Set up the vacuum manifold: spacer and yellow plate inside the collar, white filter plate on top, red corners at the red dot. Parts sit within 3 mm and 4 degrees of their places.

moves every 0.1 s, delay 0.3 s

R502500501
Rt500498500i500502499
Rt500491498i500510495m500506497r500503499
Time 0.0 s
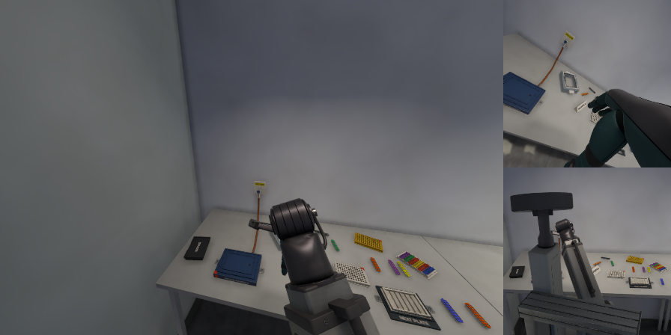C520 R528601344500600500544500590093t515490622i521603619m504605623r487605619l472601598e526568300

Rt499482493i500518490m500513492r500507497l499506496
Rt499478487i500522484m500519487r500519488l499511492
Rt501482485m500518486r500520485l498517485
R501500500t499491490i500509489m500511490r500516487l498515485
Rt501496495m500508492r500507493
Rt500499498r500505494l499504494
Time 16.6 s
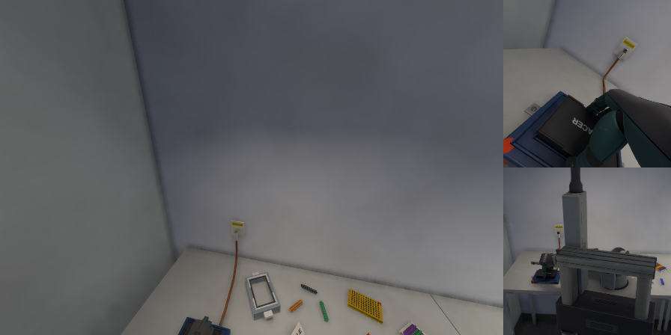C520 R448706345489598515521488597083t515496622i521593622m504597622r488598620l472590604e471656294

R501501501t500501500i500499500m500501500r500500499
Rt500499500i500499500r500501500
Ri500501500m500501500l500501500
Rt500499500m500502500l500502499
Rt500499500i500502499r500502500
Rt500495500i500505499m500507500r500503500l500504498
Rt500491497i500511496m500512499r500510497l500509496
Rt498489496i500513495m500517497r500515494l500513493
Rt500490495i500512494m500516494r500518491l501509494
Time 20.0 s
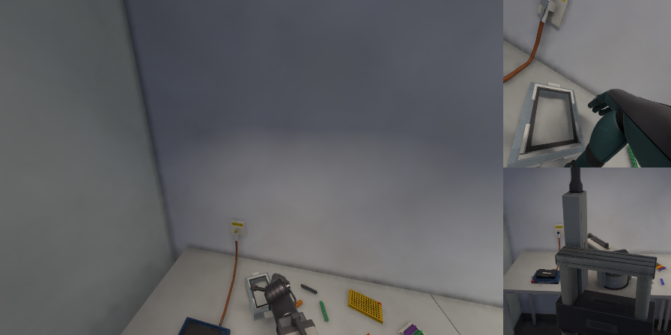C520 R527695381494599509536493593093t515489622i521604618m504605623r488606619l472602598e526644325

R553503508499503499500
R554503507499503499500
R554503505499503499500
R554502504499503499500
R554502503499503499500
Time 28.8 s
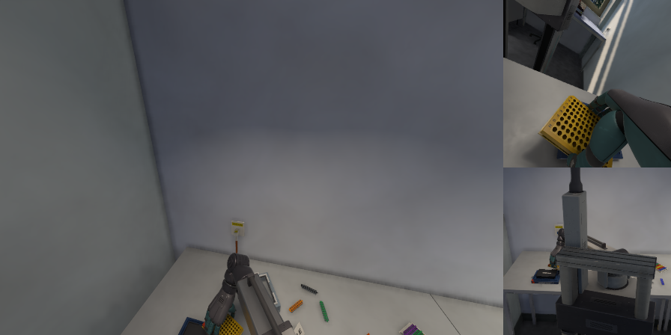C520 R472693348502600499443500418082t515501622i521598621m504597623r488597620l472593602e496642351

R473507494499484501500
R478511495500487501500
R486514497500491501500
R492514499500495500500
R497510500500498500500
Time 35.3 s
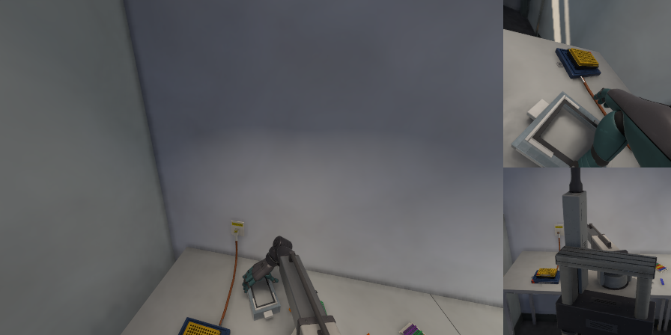C520 R511699390505600501404505473093t515469609i521624605m504626609r487626606l470620582e536646376

R501510500
R501519499
R501520499
R501516500t500502501i500496503m500499501r500497502l501498502
R501510500t500504504i500492505m500495504r500493505l501495505
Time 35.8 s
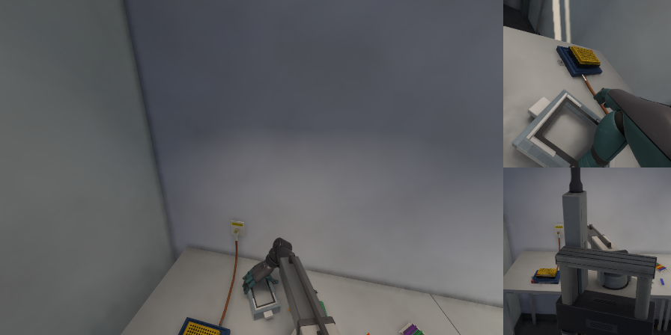C520 R511702390505600501404505473093t515469609i521624605m504626609r487626606l470620582e536648376

R501506500501500500500t500508506i500490507m500492506r500490507l502493507
R501503500t500511507i500489507m500490508r500489508l501492508
R501501500t500511507i500490507m500489508r500489507l501492507
Rt500504505i500499500m500497503r501500500l500496504
Rt500504501i500498500m500503497r500498501
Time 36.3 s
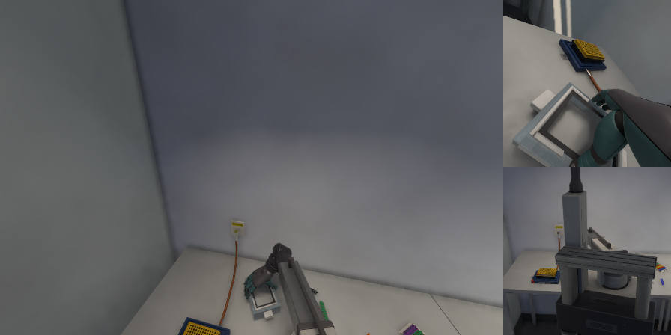C520 R511709390505600502404505473093t515474613i521616611m504619614r487618612l471614588e536654376

R501501500t499504500i500497500
Rt499507503i500492504m500498500r500498501l500497502
R501499500t498507503i500490505m500496502r501496502l500496503
Rt498508503r501495502
Rt498510503i500490504
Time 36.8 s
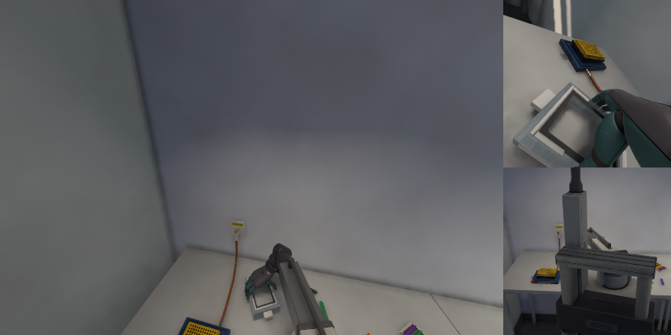C520 R511709390505600502404505473093t516477615i521616611m504617615r487617613l471608594e536654375

R501499500t499511504m500497501r500496502
Rt498511504i500489505
hold
Rt498513504i500487505m500495501r500495502
hold
R501498500t499515505i500486505m500495502r500494503
R500490500t498516505i500485505m500495502r500495502
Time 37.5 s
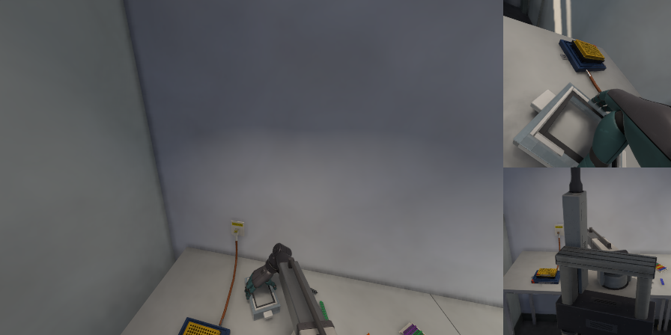C520 R511708390505600502404505473093t515478617i521615613m504615617r487616614l471605596e536654375

R498479498500498500500
R491469492500494500500t498518505m500494501r501494502
R483464486500491500500t498519506i500484506r501495502
R474469479499486500500t498520506m500493502r501496502
R467477474499483500500t498522506i500483506r500496502
R465485473499482500500
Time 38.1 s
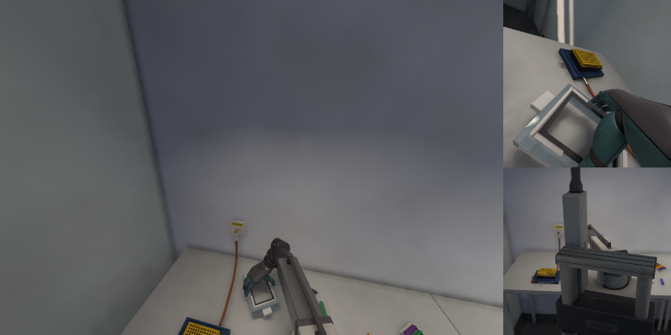C520 R508699388505600502406506468093t515478617i521614613m504614617r487615614l471605596e534647374

R465490472499481500500t499524506i500482506m500492502r500494503
R465492472499481500500
R465493472499481500500
R465494473499481500500
R465494473499481500500i499481506r500493503
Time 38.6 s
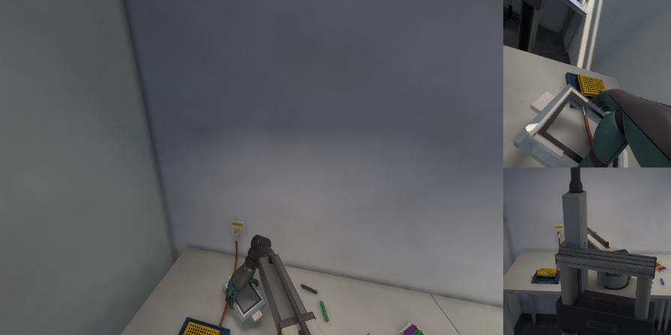C520 R490689373505600503421506439093t515478617i521614613m504614617r487616614l471605596e515637368

R465494472499481500500
R465495472499482500500
R465496473500482501500
R467498474500482501500
R470501476499484500500
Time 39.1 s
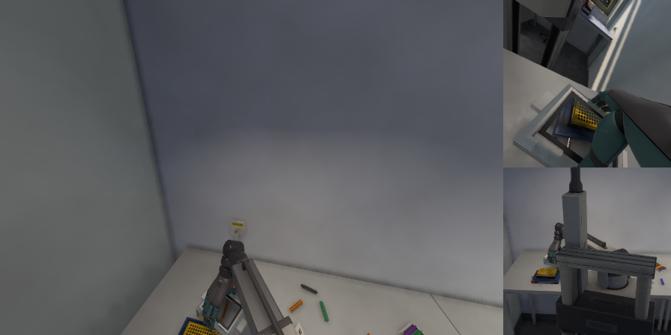C520 R470686358505600504448506415093t516478617i521614613m504614617r487615614l471605596e491635360

R475505480499487500500
R483509487500491500500
R491511492500494500500t498523506m501491502r501493503
R497508497
R500504499
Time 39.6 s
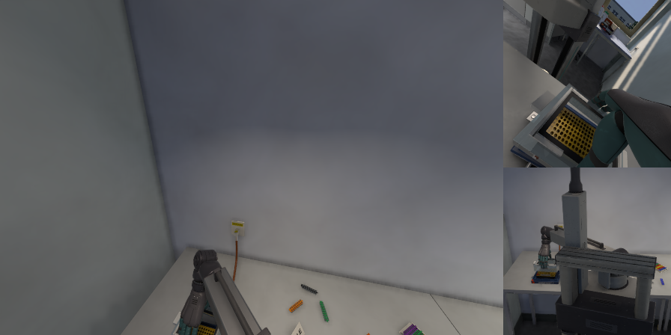C520 R455686345504600505474506404093t516478617i521614613m504614617r487615614l471605596e472634349

R501501500
Rt497522506i500480506m500491502
hold
hold
R501509501499500501500
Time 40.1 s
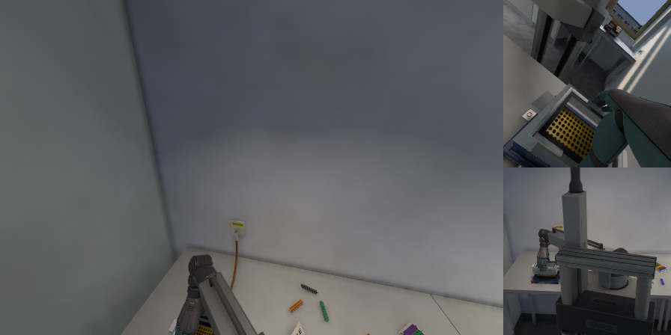C520 R453690343504600505478506403093t515478617i521614613m505614617r487615614l471605596e468638347

R501518501498500501500
R501519501
R502516501
R502513501t499521506r500492503
R501509500
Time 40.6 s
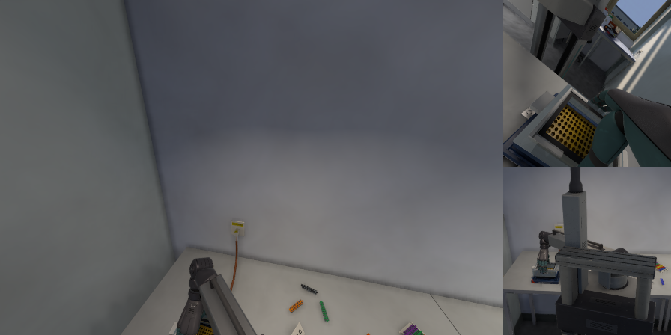C520 R453695343503600504478504403093t514478617i521614613m505614617r488615614l471605596e468642348

R501505500
R501504500r500494502
R502503501
hold
R501500500t497521506r500496502
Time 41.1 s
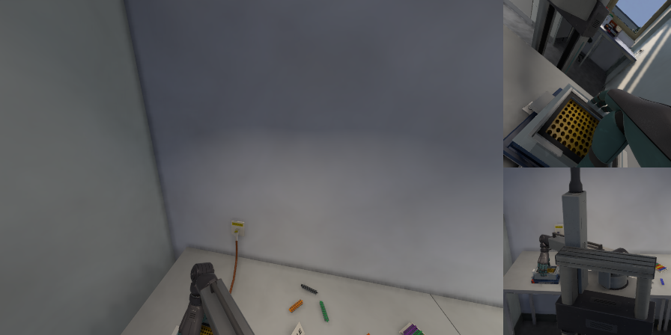C520 R453701343503600504478504403093t516477617i521613613m505613617r487614614l471605596e468647349

hold
hold
Rt497520505r500494502
hold
hold
Rt498510504i500490504m500496502r500497501
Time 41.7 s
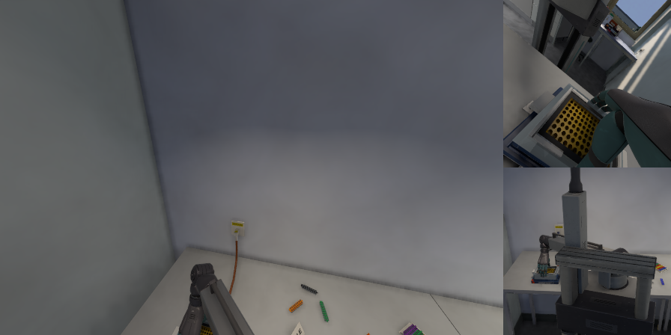C520 R453702343503600504478505403093t515477617i521613613m505613617r487614614l471605596e468648348

Rt499500500i500499500m500499500r500500501
Rt500499500i500501500m500500499r500501500l500501500
Ri500500499m500500499l500501499
Rt499499499i500500499m500501499r500501499l500502499
Rt499498499i500500499m500501499r500501499l500502498
Rt499495497i500504497m500505497r500503497l500505496
Rt499494491i500509493m500509493r500506495l500509492
Rt500496494r500507494
Ri500504496m500505496r500506495l499508492
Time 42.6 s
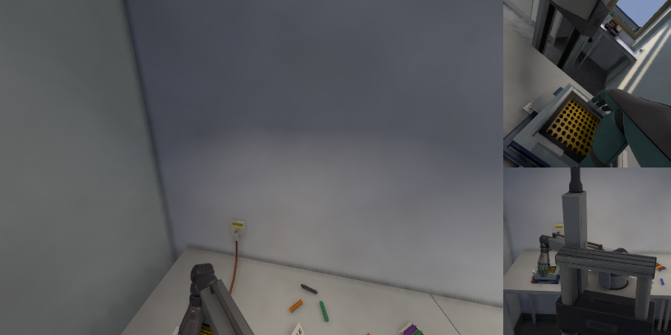C520 R453702343503600504478504403093t515474615i521616611m504616616r487617612l471607595e468648348

Rt507496496i500501499
R502498501t504499498l499504496
R501492501
R501485501
R501479500
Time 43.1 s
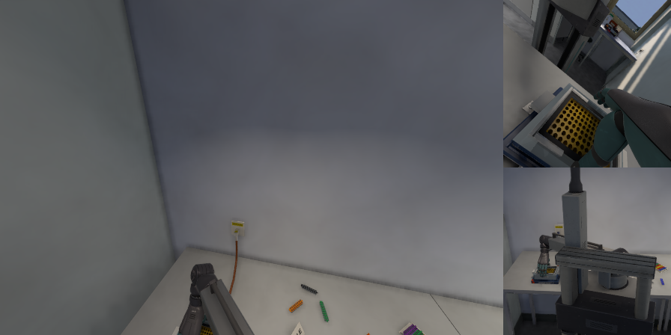C520 R453702343503600504478504403093t514469609i521624604m504625609r487626605l470618584e468648349

R501475500
R501479500
R502485501
R502492501
hold
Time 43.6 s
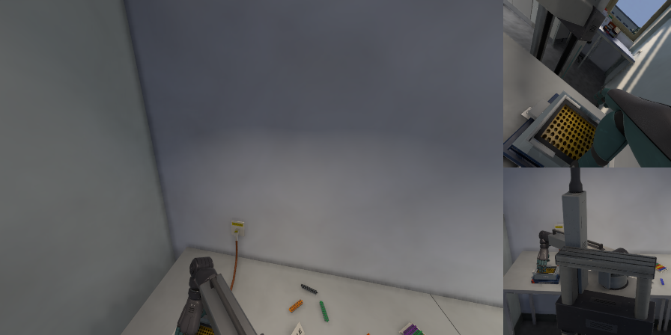C520 R453692343503600504478504403093t515469609i521625604m504625609r487626605l470619583e468641348

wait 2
B500498500
B500492500
B500483500
B500473500
B500464499
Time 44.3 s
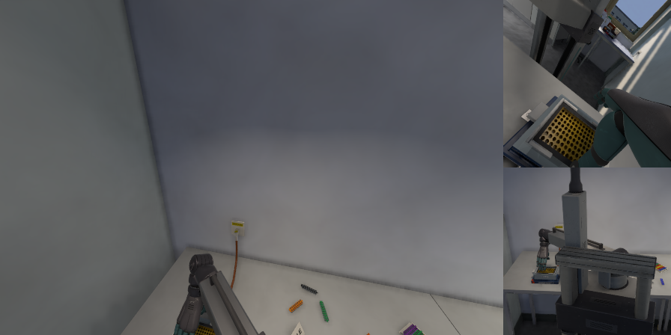C520 R453689343503600504478504403093t515469609i521625604m504625609r487626605l470619583e468638348

B499457499
B499450500
B499444500
B500438499
B500435499
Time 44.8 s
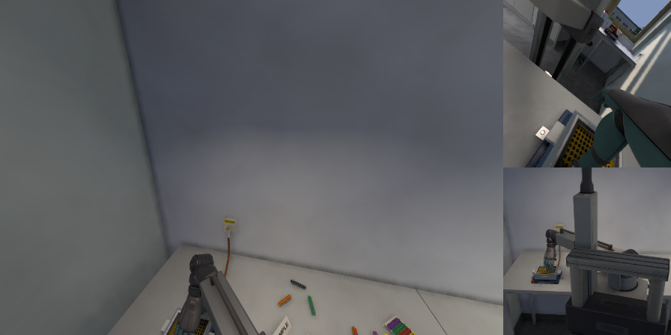C520 R456690341503600504478504402093t515469609i521625604m504625609r487626605l470619583e471638346

B499433500
B499432500
B499432499
B499433499
B499434500
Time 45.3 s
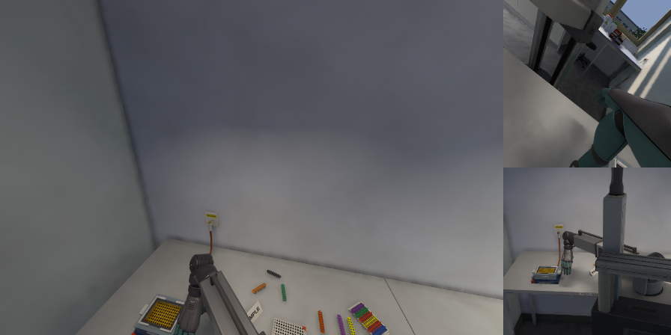C519 R453689341503600504479504402093t515469609i521625604m504625609r487626605l470619583e468637346

B500439500
B500444499
B499450499
B499457500
B500465500
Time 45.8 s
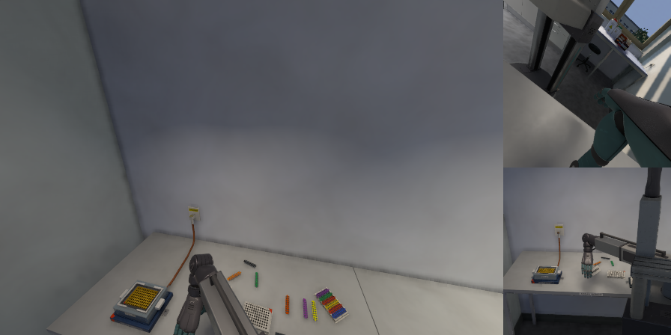C519 R453689340503600504479504402093t515469609i521625604m504625609r487626605l470619583e468637345

B500473500
B500482500
B500491500
hold
R500500501
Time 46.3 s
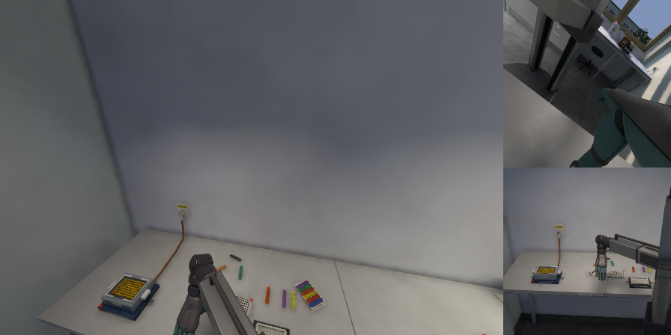C520 R456688345503600504478504403093t515469609i521625604m504625609r487626605l470619583e471637351

hold
hold
R508502508
R515506517500501501500
R522509526499502501500
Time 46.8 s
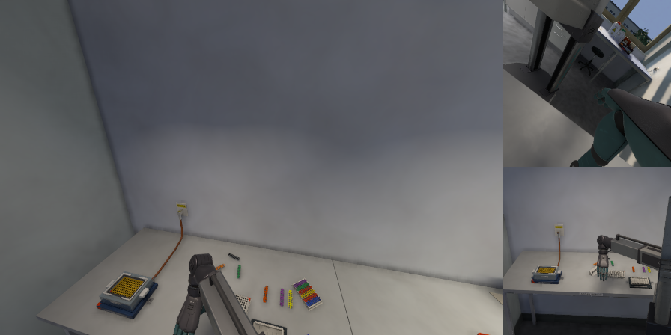C520 R451690343503600504478504403093t515469609i521625604m504625609r487626605l470619583e467639348

R527512532t500502501i500498501m500499501r501500501l501498502
R531514537499501501500t500503504i500495504m500495504r501496504l501495505
R533514540499502501500t500509507i500492507m500492507r500493506l502493507
R533515541499502501500t500511507i500490508m500490508r500490507l501492508
R533516539500502500500t500511506i500489508m500489508r500489507l501492507
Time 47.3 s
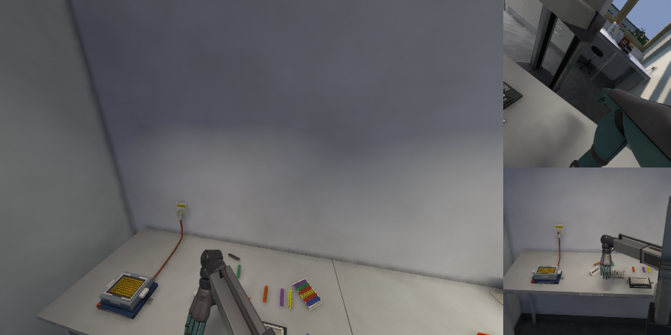C520 R460694353502600503476503403093t515470609i521624605m504625609r487626605l470619584e474643358

R529516534500502500500i500489507m500489507r500489507l500491507
R524515528t500504502i500494504m500494503r500491506l500496503
R517513520500501501500t500502500i500495503m500495502r500496502l500495503
R511510513t500502500r500497501
R506507507t500503501i500497501m499499500
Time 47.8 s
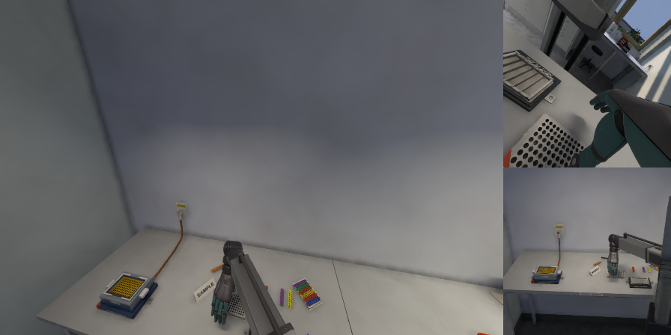C520 R477703374500600500472500404093t515483619i521610616m504610620r488612616l472607595e489651378

R503504503t500504500i500495502m500497501r500499501
Rt499500500i500499500m500500501l500501500
R501500500t500501501m500501500
Rt500509503i500497501m500499500
Rt500499500i500501499m500500499l500499500
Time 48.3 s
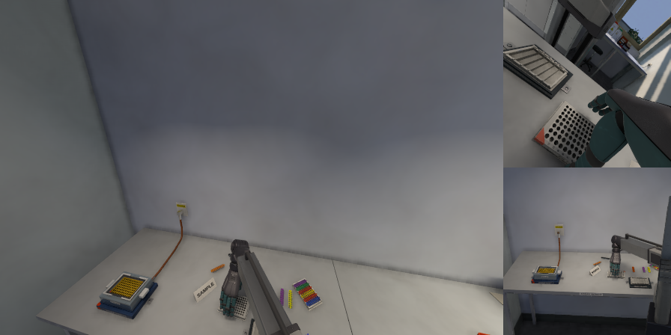C520 R482708380500600500471500404093t515488620i521603619m504605622r488606619l472602598e494655384

R501501500t500499500
R501506501m500501500
R501512501i500498501m500496501r500498500l500501500
R501513501500500499500t500504501i500494502m500492501r500494500l500498501
R501511501t500507500i500491502m500490500r500491500l500496503
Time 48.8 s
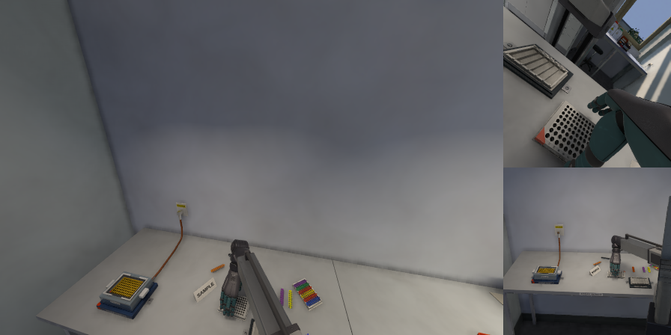C520 R482709380500600500471500404093t515490622i521603619m504605622r488606619l472602598e494656384

R501507501t500510500i500491502m500490500r500490500l500493504
R501504501t500510500i500498501m500495500r500496500
Rt500501500i500508497m499500500r500498500
Rt500508501i500504499m500497500
Rt500516501i500498500m500494500
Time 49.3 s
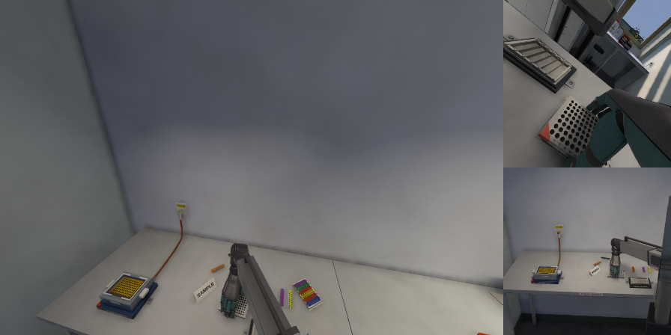C520 R482714381501600500472501404084t515496622i521595621m504595623r488597620l472598600e494661385

Rt501522501i500492502m500492501r500497500
R501499500m500491500
R501491500t500520500i500494502m500489500r500495501l500498501
R501480500r500494501
R501471500t498520500m501489500
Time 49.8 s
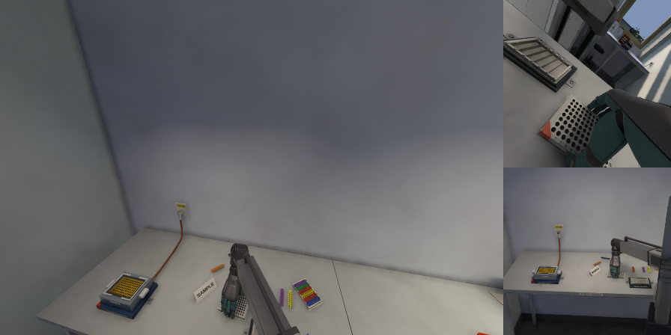C520 R482715381501600501472501404082t515500622i521598621m504596623r488596619l472595602e494661385

R501467500r500496501
R501471501
R501480500
R501490500
hold
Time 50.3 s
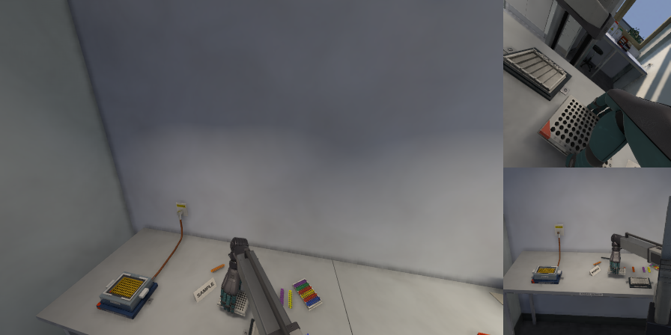C520 R482703381501600501471501404082t516500623i521597621m504596623r487595620l472593603e494651384

hold
hold
hold
B500503500
B501511500
Rt497521499i500495501r501497500 B501523500
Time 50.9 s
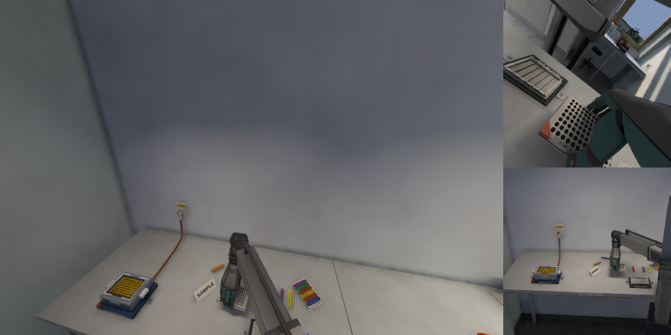C520 R482698381501600500471501404082t515500623i521597621m504596623r487596620l472593603e494647384

B502535500
B502544501
Rt499520500r500495501 B502550501
B502553500
B503552500
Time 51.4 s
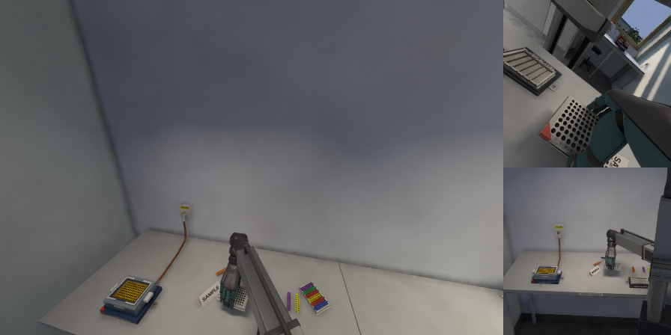C520 R479699382501600501472501404082t514500622i521597621m504596623r488596619l472593603e493648385

B503549501
Rt501521500i499496501 B502542501
R503498500 B501532500
B501520500
B501509500
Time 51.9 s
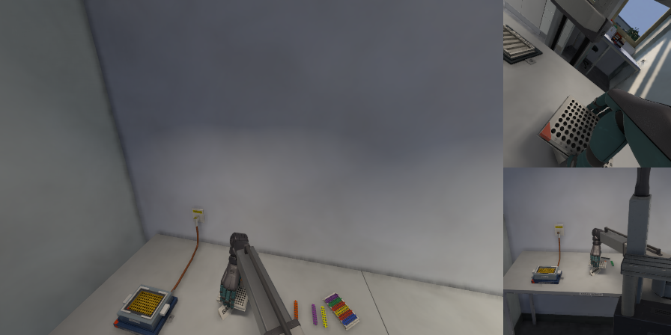C520 R480697382501600500472501404082t514499622i521597621m504596623r488596620l472593603e494645385

hold
hold
hold
hold
R498496499500503500500
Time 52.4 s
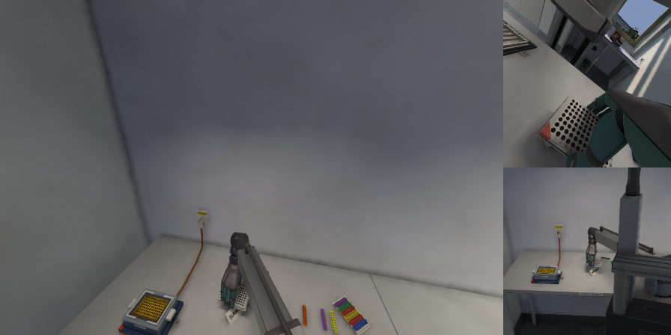C520 R481693376501600501473501404082t515499622i521597621m504596623r488596620l472593603e493641380

R495492496500508500500
R492492494500512500500
R489494493500515500500
R487496492500517501500
R485497492500518501500
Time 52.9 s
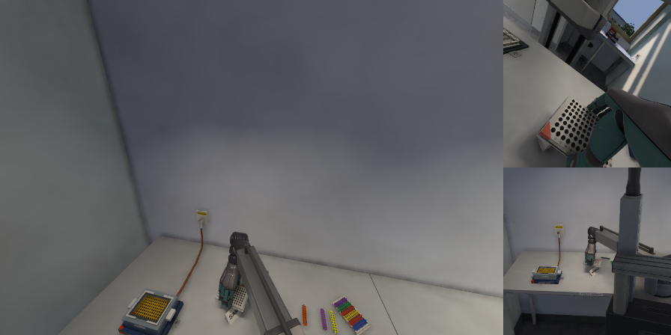C520 R479691375501600500466501406082t515499622i521597621m504596623r488596620l472593603e493640379

R485497492500519500500
R485497492500519500500
R486497493500519501500t499521500r501496500
R485497494500519501500
R485497494500519500500
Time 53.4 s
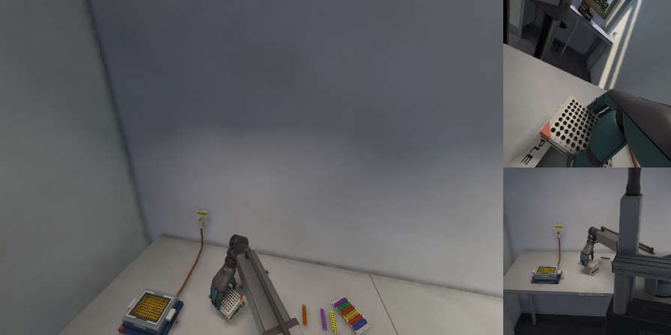C520 R471690371502600500437501423082t515499622i521597621m504596623r488596620l472593603e493638372

R485498494500518500500
R485498494500518501500t498521500r500495501
R485498495500519501500
R485497495500519501500
R485497496500518500500
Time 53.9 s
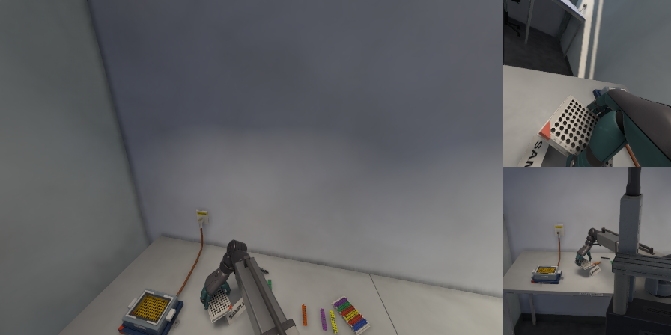C520 R462689367502600499414501450082t515499622i521597621m504596623r488596619l472593603e493637362

R484498496500519500500
R484498496500519500500
R484498497501519501500
R484497498501519501500
R484497497500518500500
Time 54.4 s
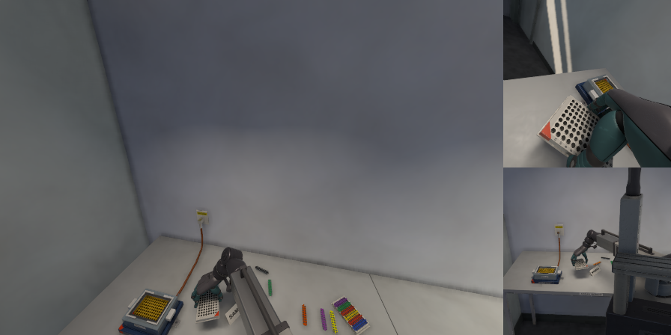C520 R452688364501600498401501484082t514499622i521597621m504596623r488596620l472593603e490636352

R483498497500518500500
R483498498500519501500
R483498499500519501500
R482497499501518500500t500521500
R482497499501519500500
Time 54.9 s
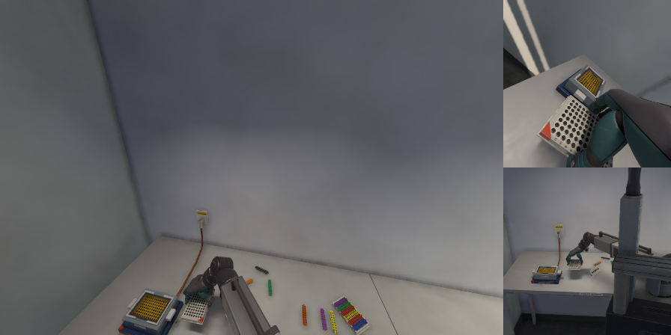C520 R443687363501600498402501520082t514499622i521597621m504596623r488596620l472593603e484635341

R482498499500519500500
R481498500500519500500
R481497500500519501500
R481497500500518501500
R480498500500519500500
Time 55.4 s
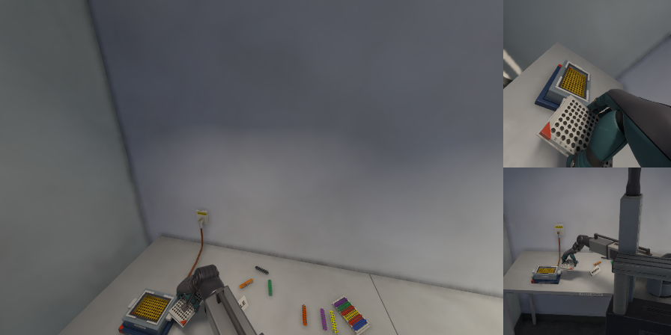C520 R432686362500600498415501553082t515499622i521597621m504596623r488596620l472593603e474635332

R480498501500519500500
R480497501501519500500
R480497501501519500500
R479498501500519501500
R478498502500519501500
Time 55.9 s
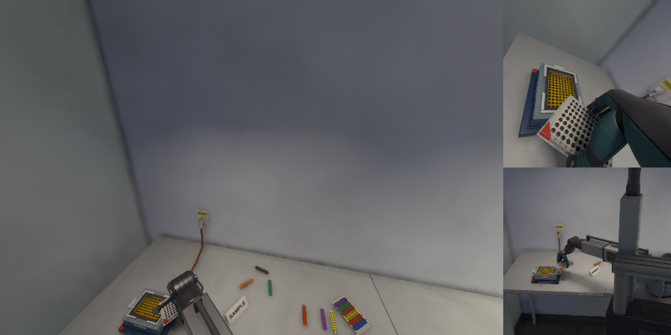C520 R421685362499600498439501580082t515499622i521597621m504596623r488596620l472593603e460634325

R478497502500519500500
R478497502500519500500
R477498502500519500500
R477498503500519500500
R477499503500518500500
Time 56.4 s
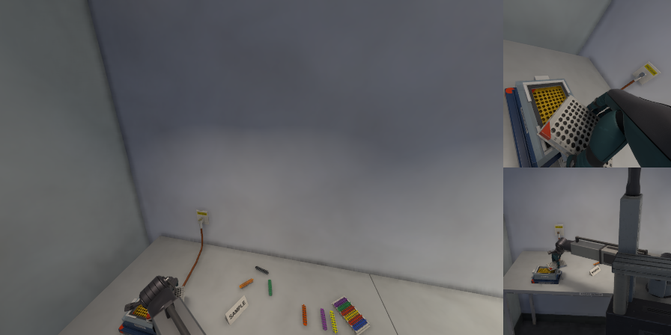C520 R408683363499600499472500596082t515499622i521597621m504596623r488596620l472593603e442633321

R477501503500518500500
R480505503500516500500
R483508503500514500500
R488511502500510501500
R493512501500505500500
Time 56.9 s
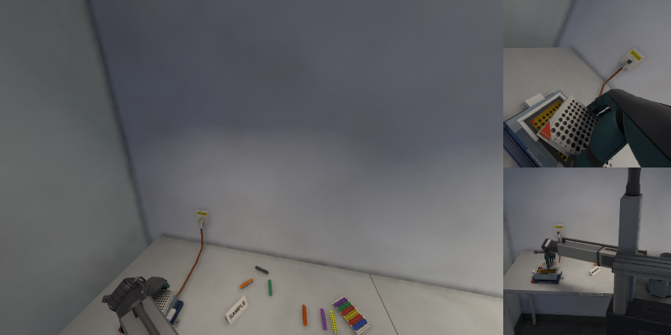C520 R395684364498600500506500600082t515499622i521597621m504596623r488596620l472593603e421633321

R498510500500502500500i500497501
R500505501
R501501501
hold
hold
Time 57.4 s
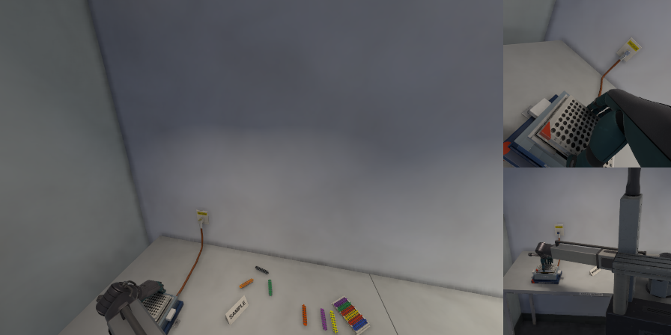C520 R390689365498600500520500598082t515499622i521597621m504596623r488596620l472593603e410638322

R502502501500501500500
R502505501500501501500
R501505501
R501503501
hold
R502501501
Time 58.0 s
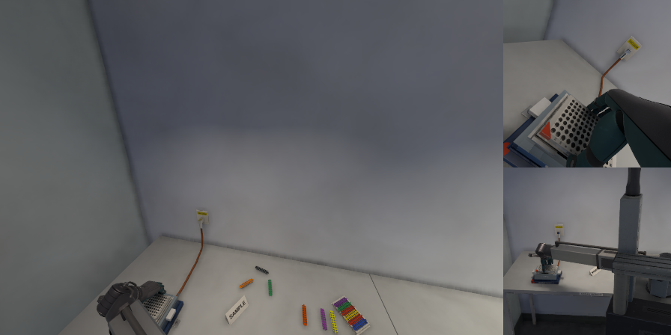C520 R390691365498600500520500598082t515499622i521597621m504596623r488596620l472593603e410640322

hold
hold
R501500500
hold
hold
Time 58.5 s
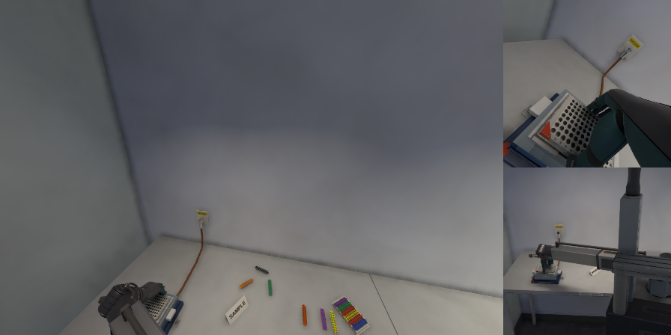C520 R390692365497600500520500598082t515499622i521597621m504596623r488596620l472593603e411641322

Rt500510500i500499500m500495500r500497500
R501499500t500499500i500499500m500499500r500499500
Ri500501500m500501500r500501500
Rl500501500
Rt500501500i500502499m500501500r500502500l500502499
R502497501t500499500m500502500
R501488501t500495500i500504499m500506500r500505500l500504498
R502477500t500492500i500505498m500509500r500508500l500507496
R505464498t500494500m500507500
R509454495
